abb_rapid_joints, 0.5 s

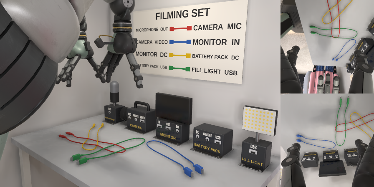R joints 132 -12 -122 65 -71 54 76, 553 78 275, -1 0 -100, 4 100 0, 126, tips 0 -75 145, 23 101 131, 0 73 147, -23 101 131. L joints 134 43 -126 92 -75 43 -45, 549 264 255, -3 -27 -96, 100 -4 -2, 126, tips 0 75 145, 23 -102 129, 0 -74 147, -23 -102 129. Torso joints 705. Base. Camera -11 -515 395, 72 66 -20, 68 -74 0
T_ROB_R: MoveAbsJ [131.9,-11.7,-121.9,65.1,-71.1,54.3,76.3], vmax, fine, tool0;
T_ROB_R: g_MoveTo 126.1;
T_ROB_R: Set_thumb [0.0,-75.3,145.0];
T_ROB_R: Set_index [23.0,100.7,130.9];
T_ROB_R: Set_middle [0.0,73.5,146.7];
T_ROB_R: Set_ring [-23.0,100.7,130.9];
T_ROB_L: MoveAbsJ [133.9,43.4,-125.5,91.9,-74.9,42.6,-45.3], vmax, fine, tool0;
T_ROB_L: g_MoveTo 126.1;
T_ROB_L: Set_thumb [0.0,75.3,145.0];
T_ROB_L: Set_index [23.0,-102.4,129.4];
T_ROB_L: Set_middle [0.0,-73.5,146.6];
T_ROB_L: Set_ring [-23.0,-102.4,129.4];
Set_torso [705.4];
Set_base [0.0,0.0,0.0];

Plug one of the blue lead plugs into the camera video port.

T_ROB_R: MoveAbsJ [126.8,0.1,-118.0,72.9,-68.8,47.1,96.3], vmax, fine, tool0;
T_ROB_R: g_MoveTo 98.6;
T_ROB_R: Set_thumb [0.0,-58.9,145.4];
T_ROB_R: Set_index [23.0,102.4,129.4];
T_ROB_R: Set_middle [0.0,55.3,147.1];
T_ROB_R: Set_ring [-23.0,102.4,129.4];
T_ROB_L: MoveAbsJ [123.9,36.7,-120.1,71.0,-74.4,51.2,-25.3], vmax, fine, tool0;
T_ROB_L: g_MoveTo 98.7;
T_ROB_L: Set_thumb [0.0,58.9,145.4];
T_ROB_L: Set_index [23.0,-102.2,130.1];
T_ROB_L: Set_middle [0.0,-55.4,146.9];
T_ROB_L: Set_ring [-23.0,-102.2,130.1];
Set_base [-0.1,0.2,0.0];
